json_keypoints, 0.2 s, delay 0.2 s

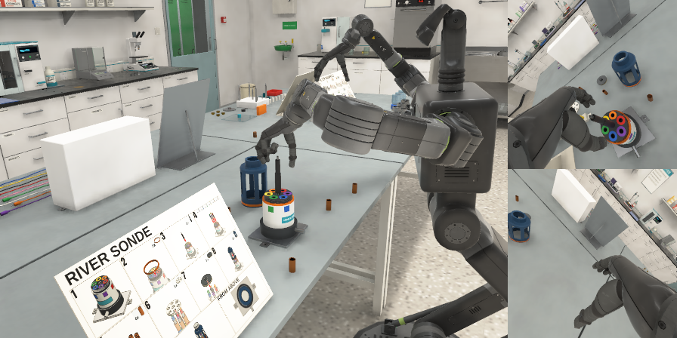R 382 -439 386, 0 0 -100, 100 0 0, 96, tips 15 -12 123, 21 106 124, 4 106 125, -13 107 122, -28 104 102. L 465 134 235, -1 0 -100, -96 27 1, 70, tips 15 -4 124, 23 -88 126, 6 -91 126, -10 -40 66, -21 -39 60. Base. Camera 199 1235 626, 28 -90 -34, -96 -28 -3
{"right": {"points": [381.6, -439.3, 506.4, 323.5, -439.1, 386.5, 439.5, -438.9, 386.3], "thumb": [15.0, -12.0, 123.1], "index": [21.1, 105.7, 124.2], "middle": [4.0, 106.2, 125.3], "ring": [-12.5, 106.7, 121.6], "little": [-28.1, 104.4, 102.2]}, "left": {"points": [465.7, 134.2, 354.6, 421.7, 146.6, 234.9, 508.4, 122.1, 234.4], "thumb": [15.1, -4.3, 124.5], "index": [23.4, -88.0, 125.7], "middle": [6.3, -90.7, 125.6], "ring": [-9.8, -40.2, 66.0], "little": [-21.0, -39.3, 59.6]}, "base": [0.0, 0.0, 0.000]}

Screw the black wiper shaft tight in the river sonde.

{"right": {"points": [381.8, -440.4, 505.9, 323.6, -440.3, 386.0, 439.6, -440.1, 385.9]}, "left": {"points": [465.9, 131.5, 356.0, 441.6, 118.0, 236.0, 490.4, 145.3, 236.0], "thumb": [15.1, -21.9, 124.5], "index": [23.5, -68.8, 125.7], "middle": [6.3, -70.8, 125.6], "ring": [-9.9, -40.1, 65.7], "little": [-20.8, -39.4, 59.7]}, "base": [-0.1, -0.2, 0.000]}
